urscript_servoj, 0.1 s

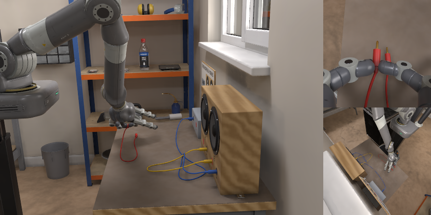R joints 23 60 41 135 -20 -20 30, 420 297 62, 14 67 -73, 99 -9 11, 4, tips 0 -16 158, 30 122 160, 0 12 161, -30 125 156. Torso joints 834. Camera 500 -1142 537, 5 96 -26, 100 -6 -3
servoj([0.4026, 1.0452, 0.7234, 2.3497, -0.3442, -0.3452, 0.5240])
rq_move(248)
set_thumb([0.000, -0.016, 0.158])
set_index([0.030, 0.122, 0.160])
set_middle([0.000, 0.012, 0.161])
set_ring([-0.030, 0.125, 0.156])
set_torso([0.834])

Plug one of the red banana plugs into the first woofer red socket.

servoj([0.3555, 0.9353, 0.7036, 2.3945, -0.1697, -0.4128, 0.5989])
rq_move(255)
set_thumb([0.000, -0.003, 0.149])
set_index([0.030, 0.122, 0.159])
set_middle([0.000, -0.012, 0.145])
